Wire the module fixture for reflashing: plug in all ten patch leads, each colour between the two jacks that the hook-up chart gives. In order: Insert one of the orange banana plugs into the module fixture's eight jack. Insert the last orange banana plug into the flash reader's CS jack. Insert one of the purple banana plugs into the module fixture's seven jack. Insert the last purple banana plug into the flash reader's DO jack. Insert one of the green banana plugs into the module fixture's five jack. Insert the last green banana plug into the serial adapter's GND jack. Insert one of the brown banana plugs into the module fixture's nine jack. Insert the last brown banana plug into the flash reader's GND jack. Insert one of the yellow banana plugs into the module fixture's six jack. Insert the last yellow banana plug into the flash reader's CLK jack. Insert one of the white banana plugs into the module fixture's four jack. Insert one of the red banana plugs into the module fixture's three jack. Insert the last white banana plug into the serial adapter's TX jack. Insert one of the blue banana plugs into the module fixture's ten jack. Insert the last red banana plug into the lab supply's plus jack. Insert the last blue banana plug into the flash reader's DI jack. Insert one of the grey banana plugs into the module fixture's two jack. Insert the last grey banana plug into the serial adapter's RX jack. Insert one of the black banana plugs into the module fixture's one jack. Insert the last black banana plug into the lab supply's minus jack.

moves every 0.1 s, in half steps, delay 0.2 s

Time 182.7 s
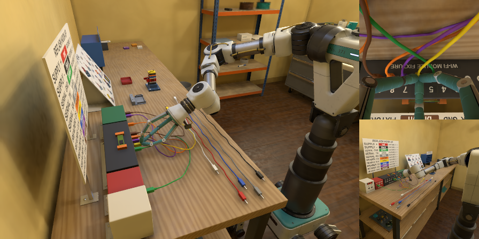C532 R461629417422556472502458409000t500492699i506502699m498502699e542575523

R480494492
hold
hold
R483494493
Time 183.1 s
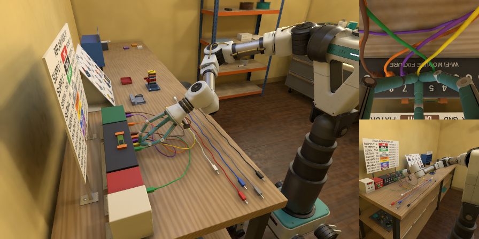C532 R460629417422556472502458409000t500491699i507501699m497501699e542575522

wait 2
R492494497t500507498i491498497m507497497
R500496500t500502499i497502499m499501499
R504496500t500495500i504506500m491506500
R508494503t500493500i507507500m489507500
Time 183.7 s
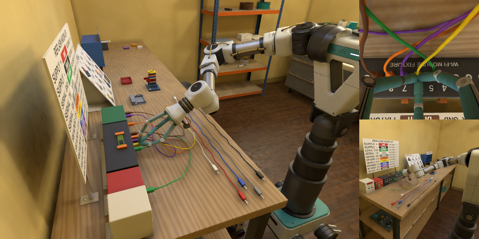C532 R460629416422557473502459409000t500491699i507501699m497500699e542575522

R515480508t500492501i508507501
R521462521500504500500i504503500
R526444541501514497500t500499500i501500500
R531440561504526494500e503466525
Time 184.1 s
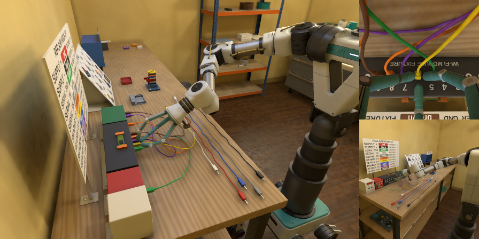C532 R461628417422556472502458409018t500484699i513508699m487507699e542575523

R531446569504536489500
R528454573503542488500
R525466572502546486500
R524472573502546486500
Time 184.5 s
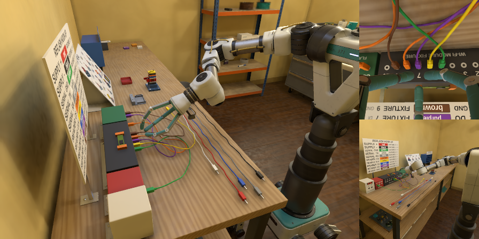C532 R464620426421558482491459409020t500483699i514508699m486508699e543570527

R522480574502548486500
R521484576502548486500
R519486577499548485500e498488501
R519488577498546486500e500486504
